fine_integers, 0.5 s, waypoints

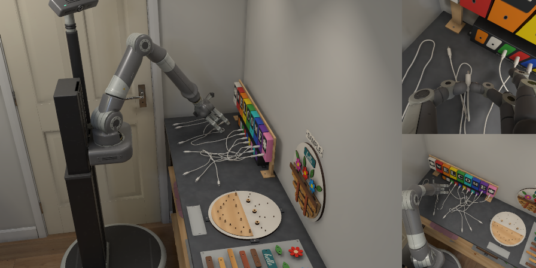R 633 296 926, 53 17 -83, 43 -90 9, 4, tips 0 -16 158, 30 95 176, 0 11 161, -30 95 176. Base. Camera 215 -1890 2144, 13 85 -50, 99 -16 -1
63284,29646,92598,-28803,-7024,-9057,372,0,-1614,15847,3034,9479,17610,0,1088,16076,-3034,9493,17579,0,0,0

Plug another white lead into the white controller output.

70327,28578,90352,-30864,-1257,-9319,0,0,376,14437,3034,9446,17632,0,-1916,13770,-3034,9497,17574,6,0,-1
